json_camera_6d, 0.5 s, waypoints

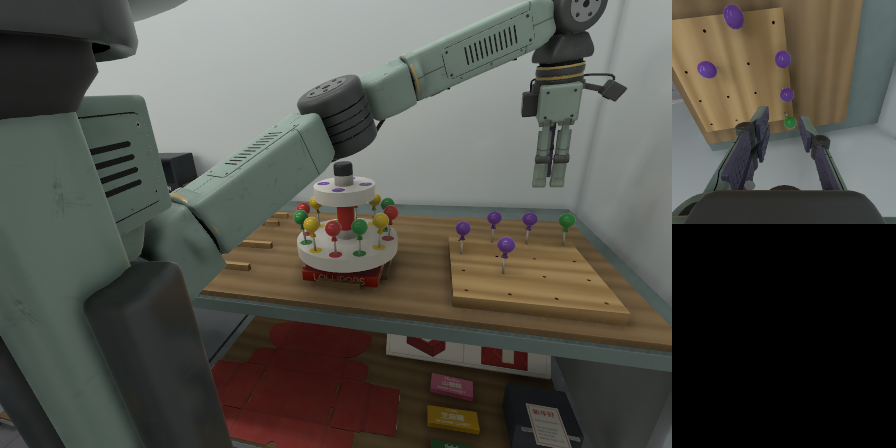R 369 -92 581, 16 88 44, 38 -47 80, 38. Base. Camera 335, -6 -92 -38
{"arm": {"position": [0.369, -0.092, 0.581], "rotation": [-0.911, -0.040, 0.410, 0.379, -0.470, 0.797], "gripper": 0.038}, "base": [0.000, 0.000, 0.000]}

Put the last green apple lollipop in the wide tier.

{"arm": {"position": [0.431, -0.064, 0.573], "rotation": [-0.572, -0.328, 0.752, 0.801, -0.424, 0.423], "gripper": 0.038}, "base": [0.000, 0.000, 0.000]}
